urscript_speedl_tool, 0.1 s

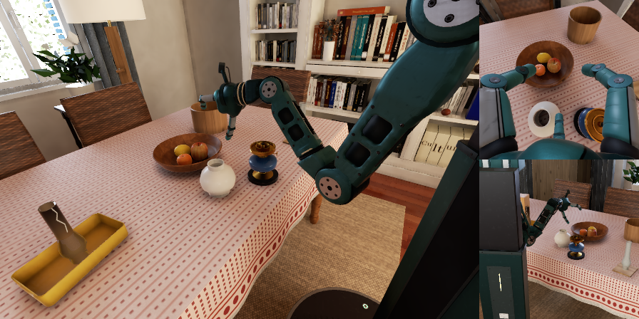R -82 253 734, -42 54 73, 89 41 20, 112, tips 0 -50 152, 43 25 153, -80 46 150. Base. Camera 1296, -3 52 85, 100 6 0

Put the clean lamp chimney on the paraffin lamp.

speedl(in_tool([0.137, 0.189, 0.063, -0.20, 0.20, 0.21]), a=5)
rq_move(62)
set_thumb([0.000, 0.000, 0.000])
set_index([0.000, 0.000, 0.000])
set_middle([0.000, 0.000, 0.000])
set_base([0.000, 0.000, 0.00])
